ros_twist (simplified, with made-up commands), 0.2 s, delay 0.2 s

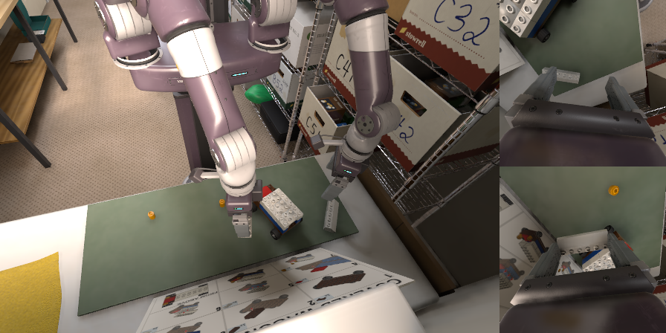R 507 -18 108, 4 10 -99, -95 32 -1, 88. L 475 233 102, -7 -9 -99, -82 58 1, 92. Base. Camera 772 -114 645, -58 22 -79, 30 95 5

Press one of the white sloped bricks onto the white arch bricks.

right_twist: {linear: {x: 0.003, y: 0.126, z: 0.039}, angular: {x: -0.02, y: 0.01, z: 1.06}}
right_gripper: {position: 0.078}
left_twist: {linear: {x: 0.000, y: 0.000, z: 0.000}, angular: {x: 0.00, y: 0.00, z: 0.00}}
left_gripper: {position: 0.092}
cmd_vel: {linear: {x: 0.000, y: 0.000}, angular: {z: 0.00}}
